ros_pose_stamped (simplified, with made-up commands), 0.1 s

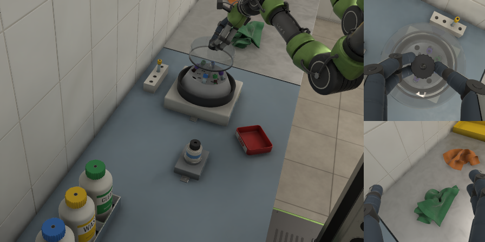R 453 -605 360, 60 -60 -54, -72 -69 -4, 126, tips 0 -75 146, 12 74 147, -12 74 147. L 519 -145 248, 45 19 -87, 35 -94 -2, 26, tips 0 21 144, 12 -21 146, -12 -23 146. Base. Camera 295 1102 973, 18 -74 -65, -94 -32 11
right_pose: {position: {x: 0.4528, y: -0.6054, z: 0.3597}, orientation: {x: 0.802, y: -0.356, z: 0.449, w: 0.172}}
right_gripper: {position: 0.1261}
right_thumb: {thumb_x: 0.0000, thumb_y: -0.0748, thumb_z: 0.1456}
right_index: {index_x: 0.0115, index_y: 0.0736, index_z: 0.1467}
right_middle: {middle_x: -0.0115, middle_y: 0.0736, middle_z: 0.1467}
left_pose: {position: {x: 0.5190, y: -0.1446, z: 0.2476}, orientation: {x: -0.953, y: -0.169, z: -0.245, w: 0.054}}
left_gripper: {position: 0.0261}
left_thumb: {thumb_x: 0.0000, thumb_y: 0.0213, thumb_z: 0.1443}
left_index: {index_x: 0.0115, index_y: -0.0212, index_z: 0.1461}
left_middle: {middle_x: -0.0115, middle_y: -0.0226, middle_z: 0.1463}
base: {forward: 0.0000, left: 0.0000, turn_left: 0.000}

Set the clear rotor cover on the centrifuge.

right_pose: {position: {x: 0.4526, y: -0.6059, z: 0.3596}, orientation: {x: 0.801, y: -0.356, z: 0.449, w: 0.172}}
left_pose: {position: {x: 0.5199, y: -0.1446, z: 0.2328}, orientation: {x: -0.955, y: -0.170, z: -0.238, w: 0.057}}
left_gripper: {position: 0.0115}
left_thumb: {thumb_x: 0.0000, thumb_y: -0.0045, thumb_z: 0.1333}
left_index: {index_x: 0.0115, index_y: -0.0003, index_z: 0.1381}
left_middle: {middle_x: -0.0115, middle_y: 0.0004, middle_z: 0.1373}
base: {forward: -0.0002, left: 0.0001, turn_left: 0.000}
